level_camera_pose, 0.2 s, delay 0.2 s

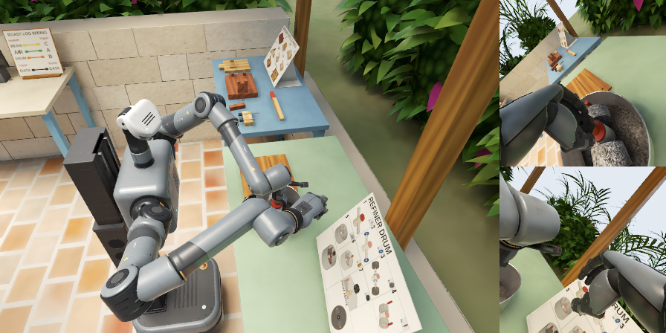R 172 721 581, 37 87 34, 64 -50 58, 36, tips 17 20 123, 26 73 125, 6 73 125, -13 41 66. L 91 870 796, -1 100 0, 1 0 -100, 37, tips 16 -17 124, 26 -70 125, 6 -71 125, -13 -40 67. Base. Camera 1011, -1 67 74, 100 2 0
R543680395537587534564450558036t500500500i500500500m500500500r500500500 L523717449499600500501500400037t500500500i500500500m500500500r500500500 B500500500

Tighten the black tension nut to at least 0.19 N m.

L523717449499600500500500400018t502477496i499510498m500510496r500500496
